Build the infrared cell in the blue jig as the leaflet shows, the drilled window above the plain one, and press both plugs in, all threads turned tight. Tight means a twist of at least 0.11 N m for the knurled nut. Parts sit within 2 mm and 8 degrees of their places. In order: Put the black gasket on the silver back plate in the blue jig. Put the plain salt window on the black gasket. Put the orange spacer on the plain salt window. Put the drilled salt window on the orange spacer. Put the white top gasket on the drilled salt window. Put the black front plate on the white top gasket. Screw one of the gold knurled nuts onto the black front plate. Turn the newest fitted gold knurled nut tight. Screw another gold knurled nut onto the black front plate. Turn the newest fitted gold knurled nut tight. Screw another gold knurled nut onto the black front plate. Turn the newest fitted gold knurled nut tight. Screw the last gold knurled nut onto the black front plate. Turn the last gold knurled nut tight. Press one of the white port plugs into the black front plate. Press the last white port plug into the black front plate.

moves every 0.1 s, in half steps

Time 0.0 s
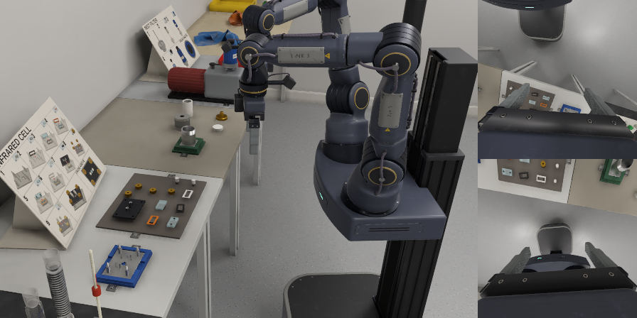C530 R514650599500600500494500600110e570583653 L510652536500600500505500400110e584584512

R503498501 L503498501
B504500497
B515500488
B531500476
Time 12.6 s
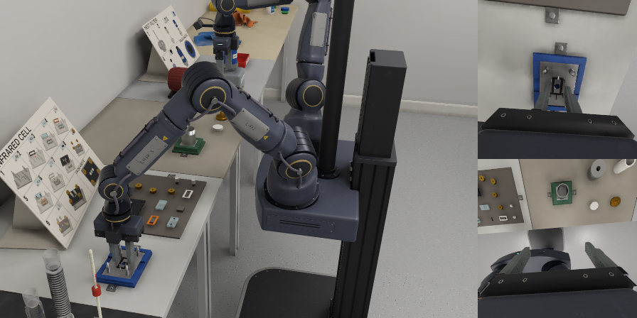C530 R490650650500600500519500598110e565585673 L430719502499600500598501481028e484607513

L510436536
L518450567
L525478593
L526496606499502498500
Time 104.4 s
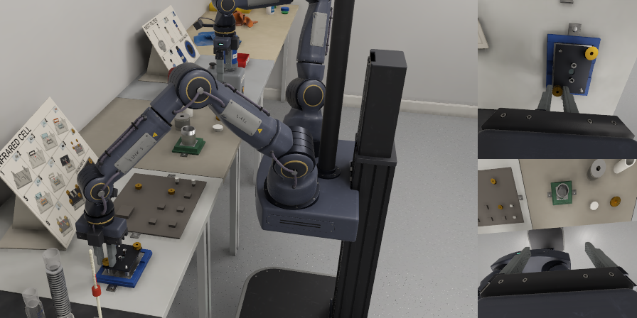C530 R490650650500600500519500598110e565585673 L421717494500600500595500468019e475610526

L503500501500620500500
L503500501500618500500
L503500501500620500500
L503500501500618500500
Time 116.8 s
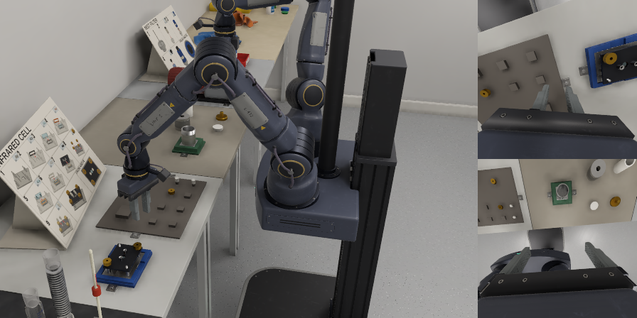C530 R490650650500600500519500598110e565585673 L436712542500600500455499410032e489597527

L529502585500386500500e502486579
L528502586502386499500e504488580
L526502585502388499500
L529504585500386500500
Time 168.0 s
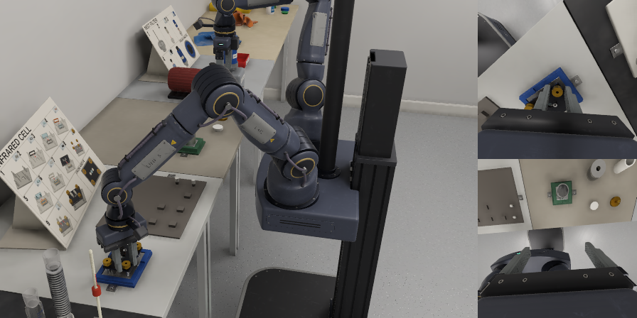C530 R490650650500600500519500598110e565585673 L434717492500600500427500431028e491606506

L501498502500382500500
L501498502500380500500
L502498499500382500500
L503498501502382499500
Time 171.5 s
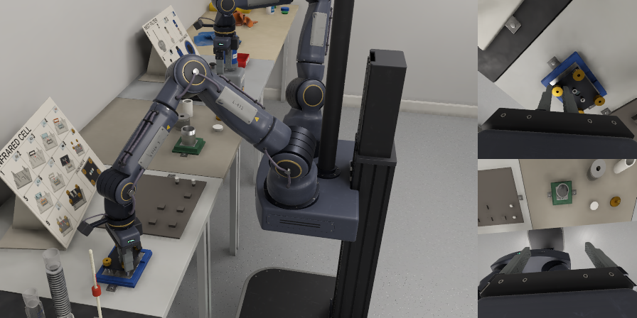C530 R490650650500600500519500598110e565585673 L434717492500600500454500589019e471611543

L502500499500618500500
L502500499500622500500
L500500500500620500500
L500500500500618500500
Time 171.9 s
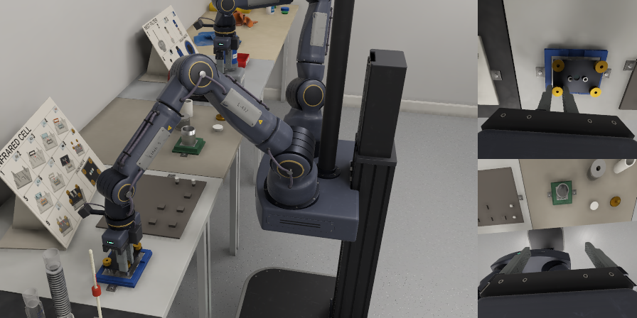C530 R490650650500600500519500598110e565585673 L434717492500600500537500593019e475608535

L500500500501622502500
L500500500501618502500
L500500500501622502500
L500500500500620500500
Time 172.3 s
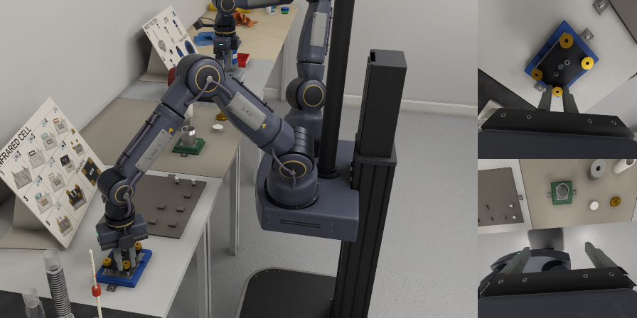C530 R490650650500600500519500598110e565585673 L434717492500600500594500534019e480605527

L501500502500622500500
L503500501500622500500
L503500501500618500500
L503500501500620500500
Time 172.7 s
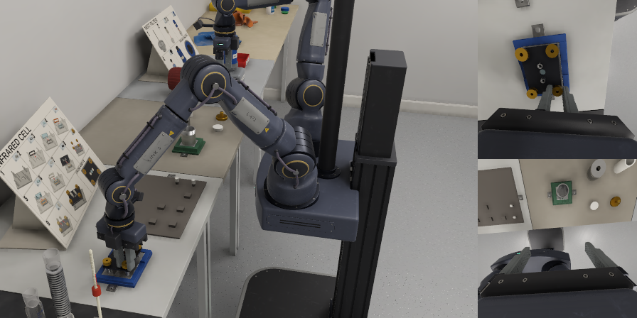C530 R490650650500600500519500598110e565585673 L433717492500600500588500452019e483604520

L503500501500620500500
L503500501500620500500
L503500501500618500500
L503500501500618500500
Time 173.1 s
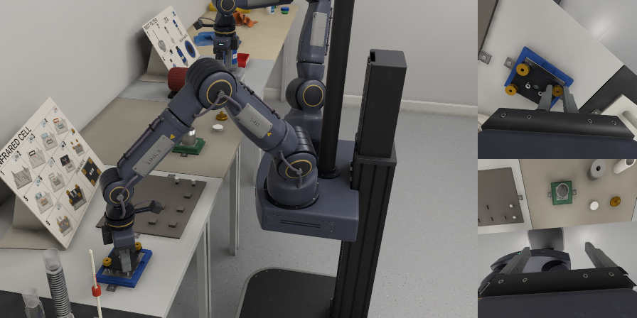C530 R490650650500600500519500598110e565585673 L433717492500600500521500402019e487604514

L504500500500622500500
L504500500500620500500
L504500500500622500500
L502500499500620500500
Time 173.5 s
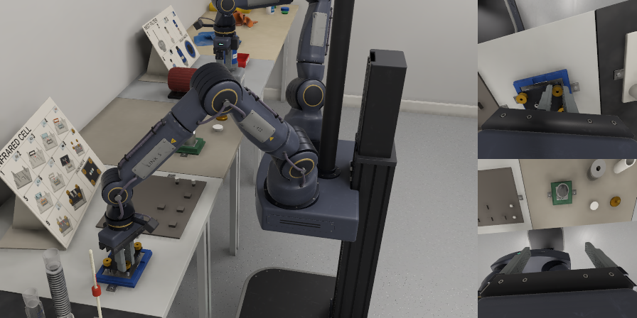C530 R490650650500600500519500598110e565585673 L434717492500600500441500419019e490605507

L502500499500620500500
L502500499500620500500
L502500499498620501500
L502500499498622501500
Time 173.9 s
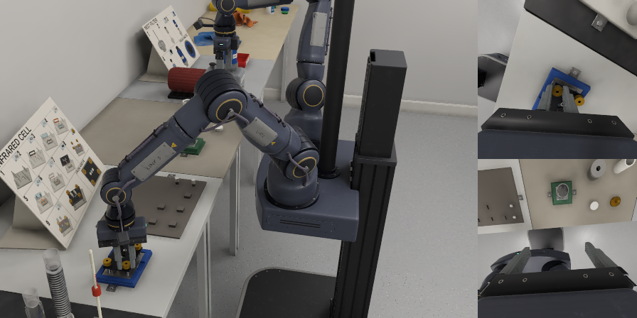C530 R490650650500600500519500598110e565585673 L434717492500600500400500491019e492607502

L502500499500618500500
L502500499500622500500
L499500498500622500500
L501500502500614500500
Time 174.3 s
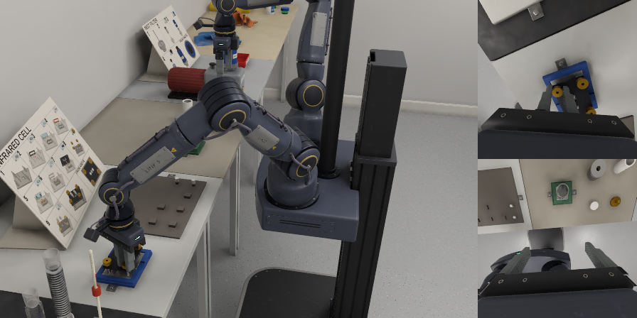C530 R490650650500600500519500598110e565585673 L433717492500600500427500568020e494609497

L501500502501572502500
L503498501501532502500
hold
hold
L503498501498502501510
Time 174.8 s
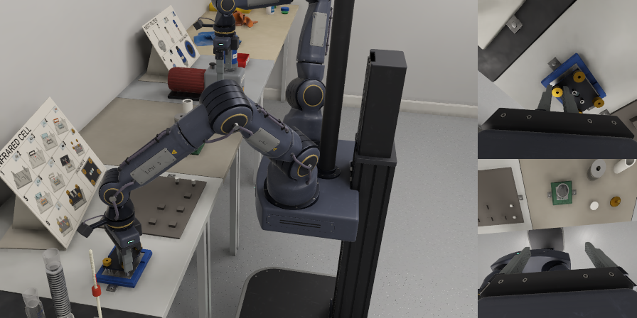C530 R490650650500600500519500598110e565585673 L433717492500600501444499583019e496610495

L503498501498500501509
L503498501500500500500
hold
hold
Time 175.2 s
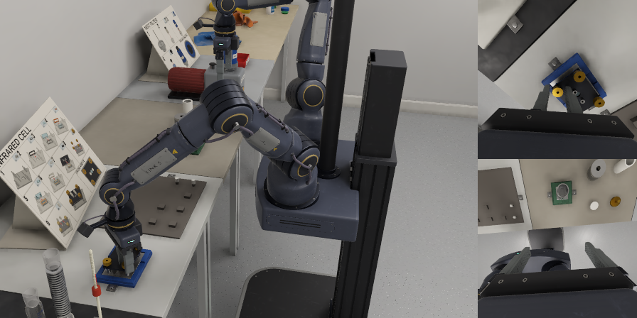C530 R490650650500600500519500598110e565585673 L434717492500600501444499583028e496610495

hold
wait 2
L503486501
L501474502
L493466504500490500503
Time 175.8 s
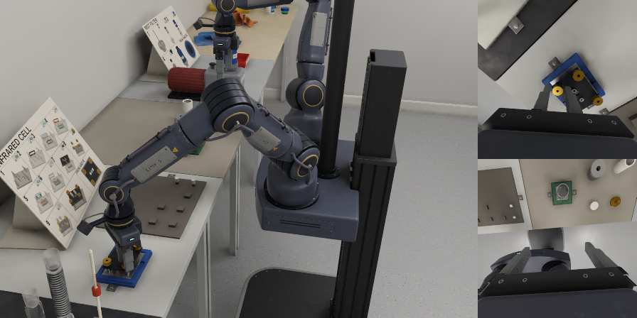C530 R490650650500600500519500598110e565585673 L434715492500600500444499583028e497609496

L484470505500480500500
L475480506500470500500
L473492505500464500500
L469498507500462500500
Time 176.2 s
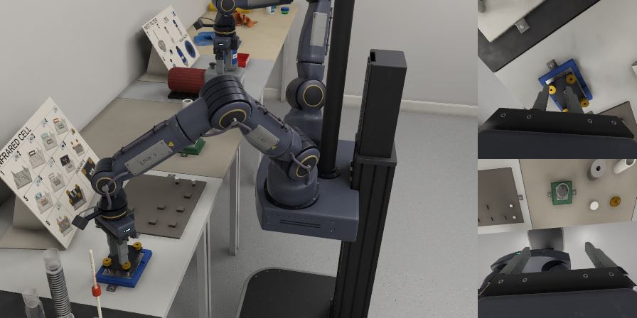C530 R490650650500600500519500598110e565585673 L429711493500600501430499571031e494609498

L472498508500464500500
L475498509500468500500
L478498506500470500500
L482502504498476501500
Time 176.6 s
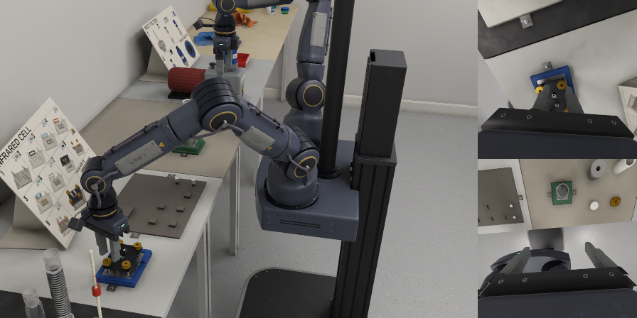C530 R490650650500600500519500598110e565585673 L423711494500600501415500552031e490611500

L488508503498484501500
L494518501500492500500
L500524500
L503524501
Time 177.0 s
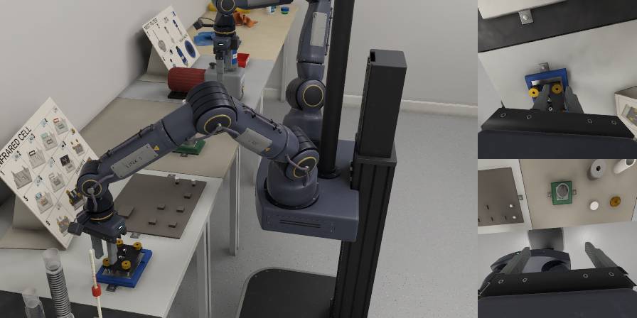C530 R490650650500600500519500598110e565585673 L421714495500600500411500545031e487613500

L503518501
L503510501
hold
hold
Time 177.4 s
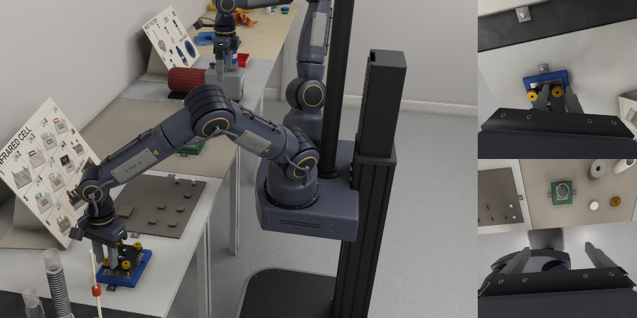C530 R490650650500600500519500598110e565585673 L421717495500600500411500546031e486614500

L501498502500500500481
hold
hold
hold
hold
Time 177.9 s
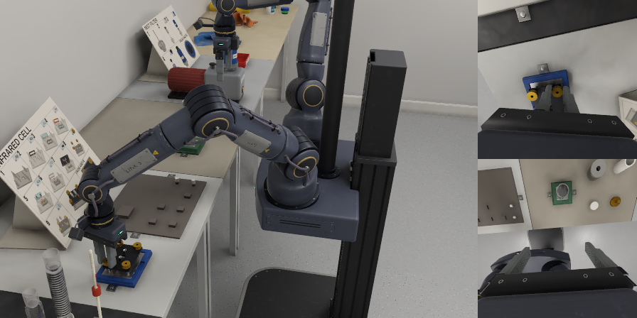C530 R490650650500600500519500598110e565585673 L421717495500600500411500546020e486614500

hold
hold
hold
L503498501498518501490
L503498501498538501500
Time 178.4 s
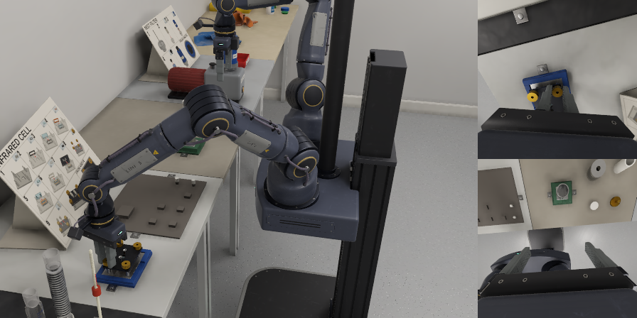C530 R490650650500600500519500598110e565585673 L421717495500600500415500552020e486614499

L503498501500548500500
L503498501500546500500
L503498501500528500500
L503498501500512500500
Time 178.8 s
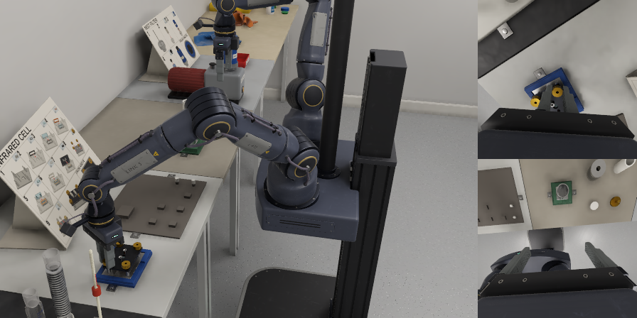C530 R490650650500600500519500598110e565585673 L421717495500600500430500572019e487615498

L503498501500504500500
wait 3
L503498501500502500510
L503498501500502500509
hold
hold
